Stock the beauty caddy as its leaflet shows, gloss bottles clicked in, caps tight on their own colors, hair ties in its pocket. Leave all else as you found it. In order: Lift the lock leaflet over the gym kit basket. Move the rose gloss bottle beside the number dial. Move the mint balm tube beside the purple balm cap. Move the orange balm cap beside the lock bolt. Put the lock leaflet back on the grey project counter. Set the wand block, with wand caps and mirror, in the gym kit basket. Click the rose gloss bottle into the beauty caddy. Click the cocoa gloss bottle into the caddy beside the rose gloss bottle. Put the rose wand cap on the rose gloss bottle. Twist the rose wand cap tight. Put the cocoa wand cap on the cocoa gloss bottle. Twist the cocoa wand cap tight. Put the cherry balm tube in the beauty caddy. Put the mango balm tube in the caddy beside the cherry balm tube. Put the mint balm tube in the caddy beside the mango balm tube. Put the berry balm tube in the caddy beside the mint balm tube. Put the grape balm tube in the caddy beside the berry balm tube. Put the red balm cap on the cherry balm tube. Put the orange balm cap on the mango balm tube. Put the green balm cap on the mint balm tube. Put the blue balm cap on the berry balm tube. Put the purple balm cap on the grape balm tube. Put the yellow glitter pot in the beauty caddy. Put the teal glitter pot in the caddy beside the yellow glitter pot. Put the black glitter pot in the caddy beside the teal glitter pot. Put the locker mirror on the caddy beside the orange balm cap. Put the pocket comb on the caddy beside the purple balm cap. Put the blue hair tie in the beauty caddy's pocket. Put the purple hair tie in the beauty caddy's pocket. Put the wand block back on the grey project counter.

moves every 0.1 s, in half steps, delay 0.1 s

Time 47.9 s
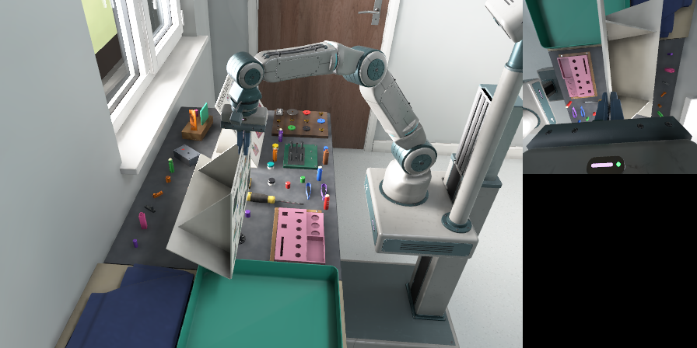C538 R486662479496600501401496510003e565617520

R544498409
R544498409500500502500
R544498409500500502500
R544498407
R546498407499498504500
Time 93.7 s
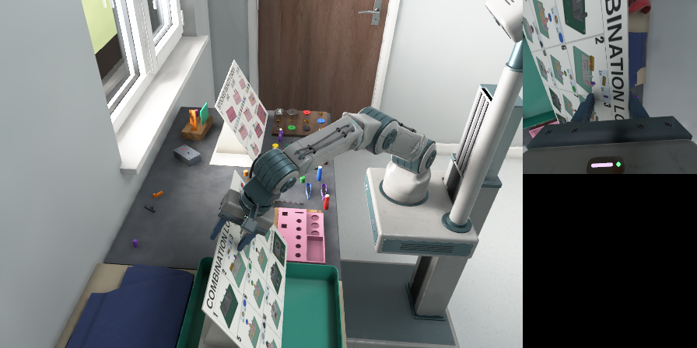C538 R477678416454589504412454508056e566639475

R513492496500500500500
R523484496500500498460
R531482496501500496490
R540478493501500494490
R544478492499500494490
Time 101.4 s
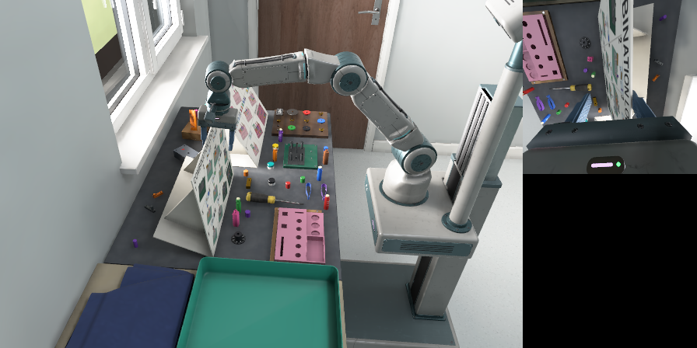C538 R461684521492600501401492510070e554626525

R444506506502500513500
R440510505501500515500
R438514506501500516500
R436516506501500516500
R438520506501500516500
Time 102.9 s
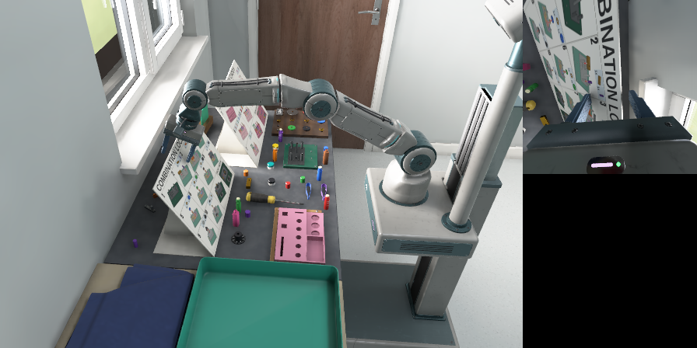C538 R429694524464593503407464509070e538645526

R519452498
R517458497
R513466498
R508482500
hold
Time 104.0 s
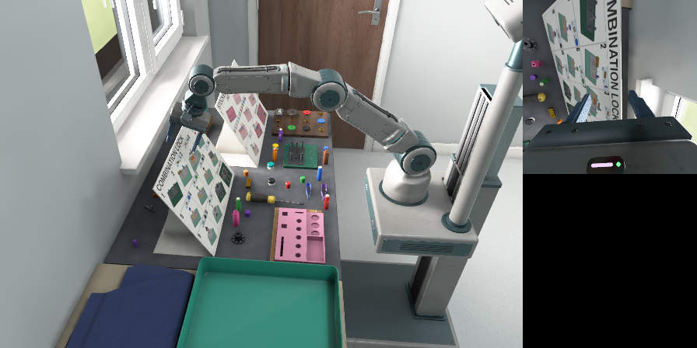C538 R436683522465594501406465504070e544636526

R584494443501468496500
R593494439501468496500
R596494437501468496500
R594494437501468494500
R587496441501470494500
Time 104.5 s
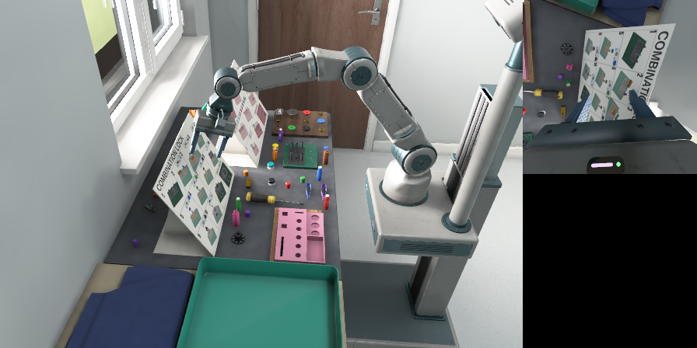C538 R457682507468595493408467477070e563619524

R577496452501476496500
R556498464501482496500
R540498473501486496500
R542500471501486496500
R556498464500482498500
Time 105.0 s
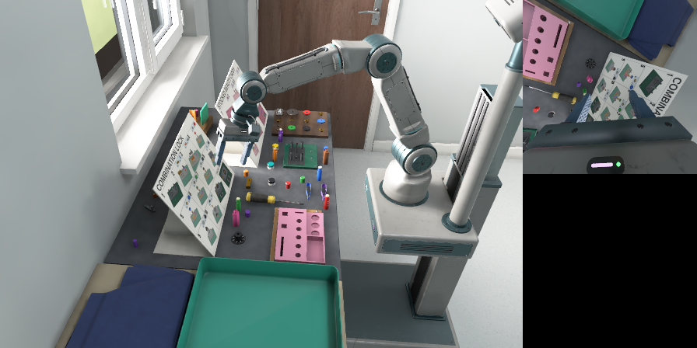C538 R475681495474596488414471459070e575611523

R574494453500476498500
R586494445503470496500
R593494439503466494500
R598496437503462494500
R598496437503458496500
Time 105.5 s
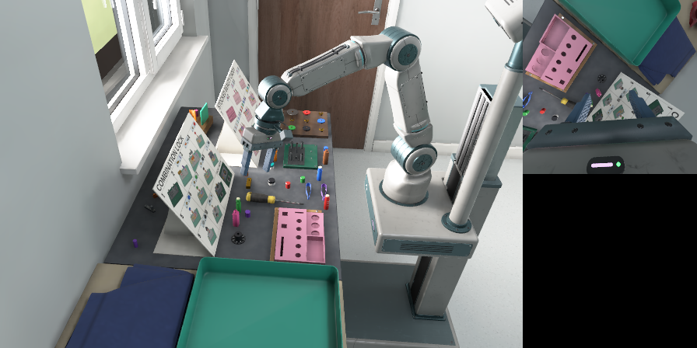C538 R497680481480597483427474436070e590605523

R597494439505454497500
R593496440507452495500
R586498447507450495500
R571498459505452497500
R557496468505456497500
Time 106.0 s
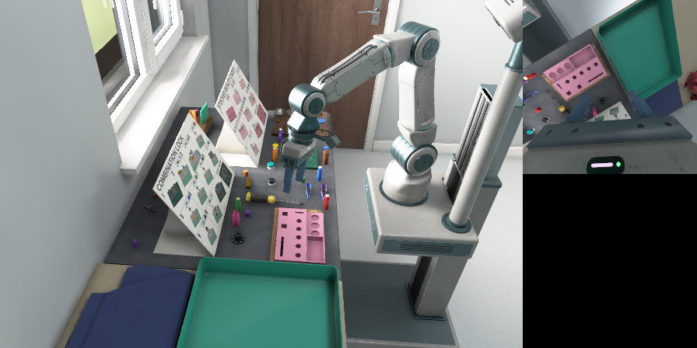C538 R522679466491598482461480410070e600602523

R544498474505458497500
R539498477505460497500
R546498474506456499500
R553496469506450499500
R560498465506446501500
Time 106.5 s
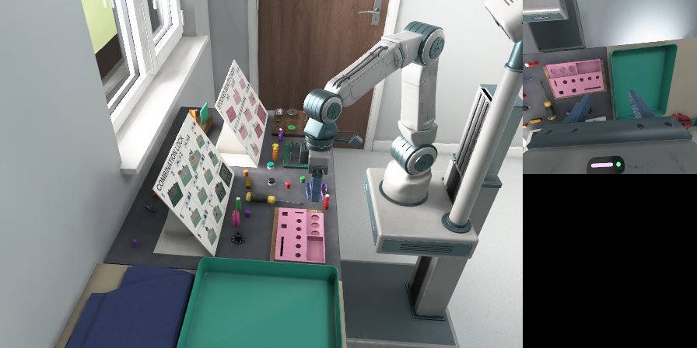C538 R533678460499599484494484401070e601602522

R562498463506446501500
R569496460508448502500
R569496458508448502500
R563498459506454503500
R555498466504462503500
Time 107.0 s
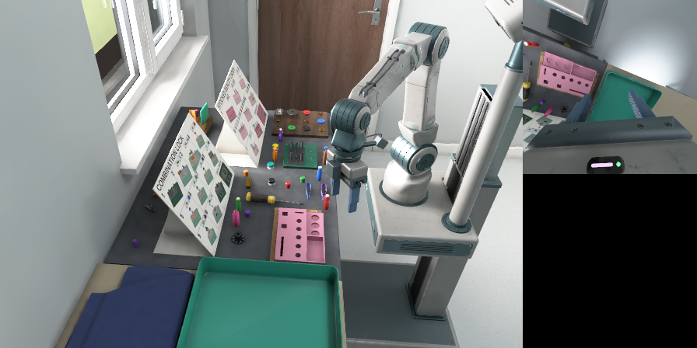C538 R550678449504600492542491410070e603602520

R544496474504470501500
R537496477502474500500
R546498470502468502500
R562498461503458505500
R568496456505450505500
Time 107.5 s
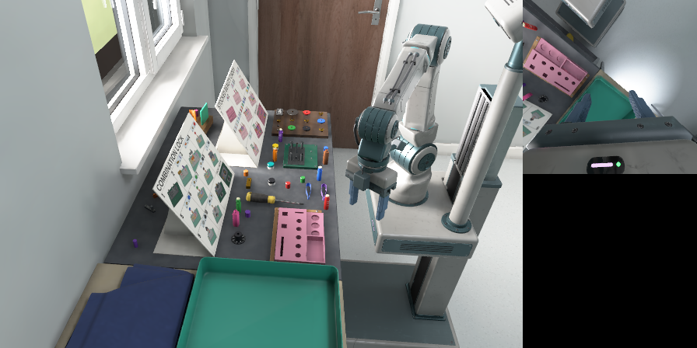C538 R564677440503600496571495430070e605602518

R563496459505450505500
R546498470503458505500
R530498483502470502500e480502498
R512498492500484500500e477502504
Re489502504
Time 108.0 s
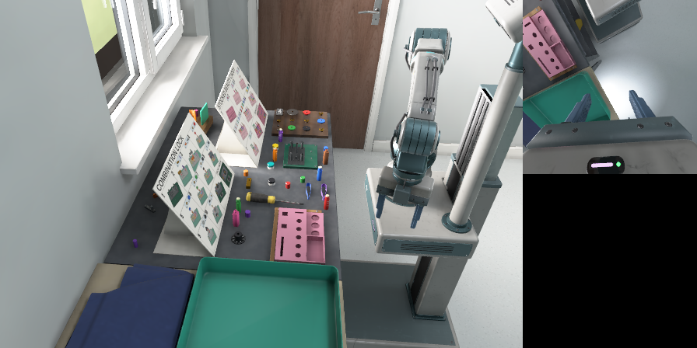C538 R577676432500600500592500460070e601603516

R502500500
hold
hold
B497500494
B490500484
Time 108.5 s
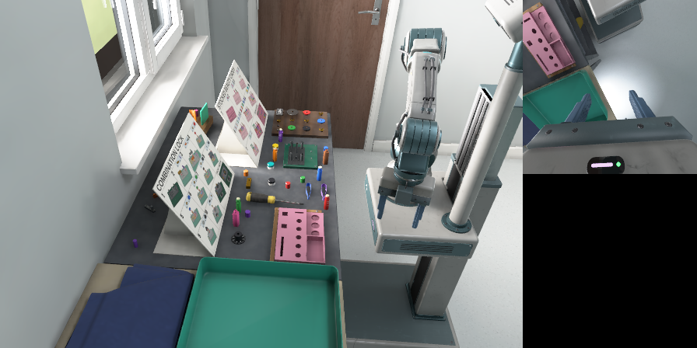C538 R577676432500600500592500461070e602603516

B483500471
B476501460
R500500500 B470501450
R498500502 B465502442
B461502435
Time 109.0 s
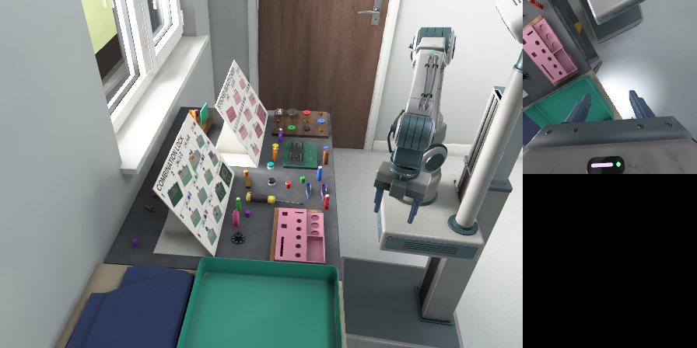C538 R576676439500600500586500449070e613603519

B457503428
B453503424
B451504421
B451504420
B452504420
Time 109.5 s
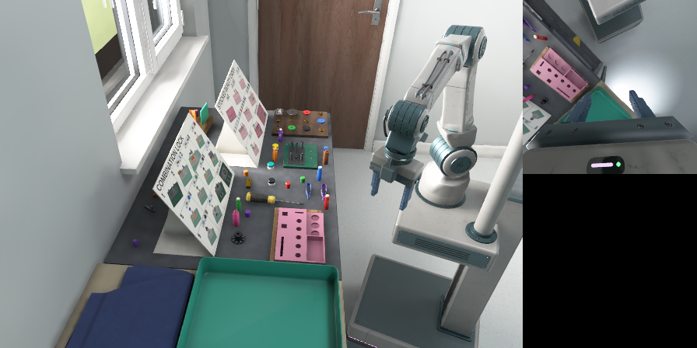C538 R576676453500600500569500427070e635603520

B454504424
B456503428
B459503434
B463502441
B468502449
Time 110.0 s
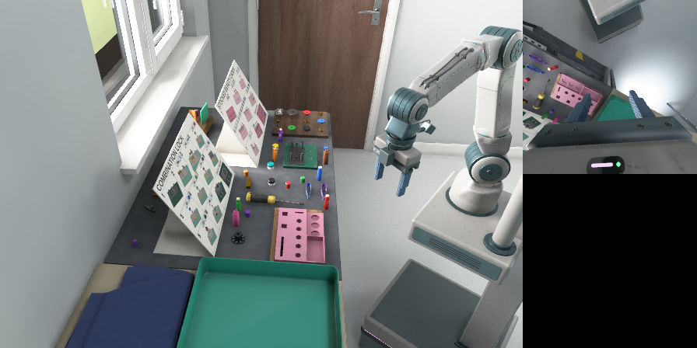C538 R581676466500600500547500411070e654603515

R500500500 B474502459
B481501469
R500500500 B488501481
B495501492
R500500498 B502501494
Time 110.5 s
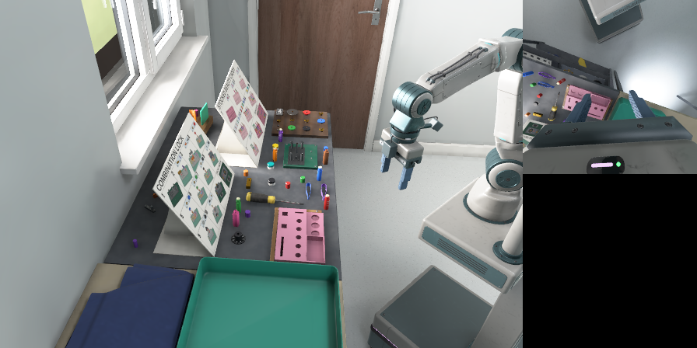C538 R584676471500600500536500407070e661603512

R500500500 B510501489
B518500479
B526500468
R497500504500500500500 B533499459
R499500504 B539499452
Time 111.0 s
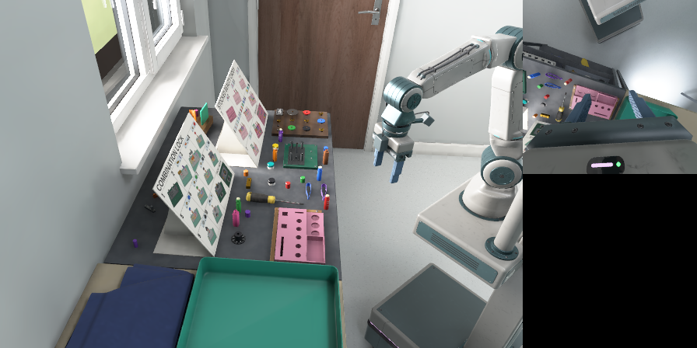C538 R578676483500600500531500405070e656603522

R499500504 B546498445
B552497440
B557496434
B561496430
B566495427
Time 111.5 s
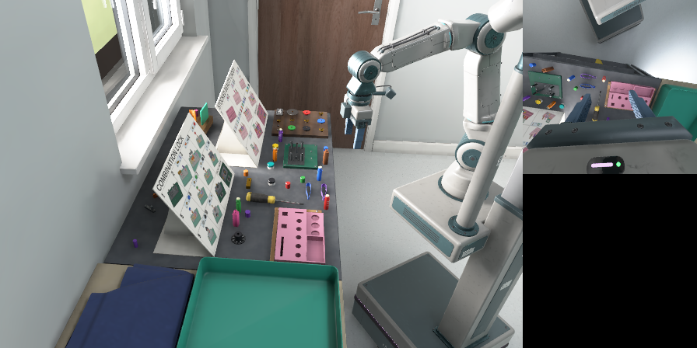C538 R564676524500600500513500401070e648603545

B569494424
B572494421
B573494422
B574493422
B573493422
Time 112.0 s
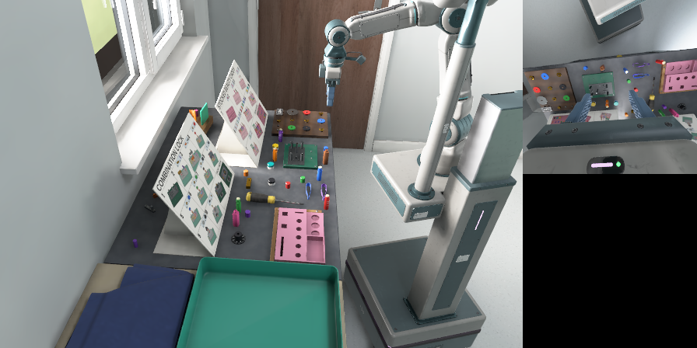C538 R557676597500600500483500402070e644603596

B572494425
B571494429
B569494430
B565495433
B561495439
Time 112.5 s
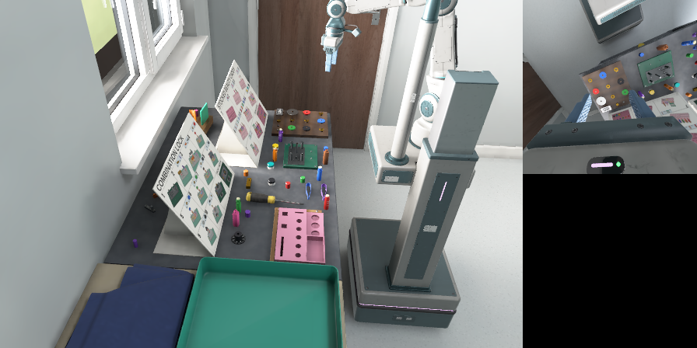C538 R571676664500600500456500410070e654603638

B556496443
B550496448
B544497456
B538497463
B531498471
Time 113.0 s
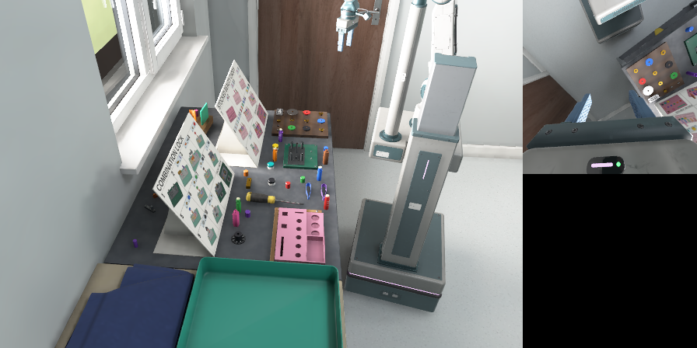C538 R590676705500600500440500420070e665603661

B524498479
R499500496 B516499488
R497500495 B509499495
B503499501
B503499505
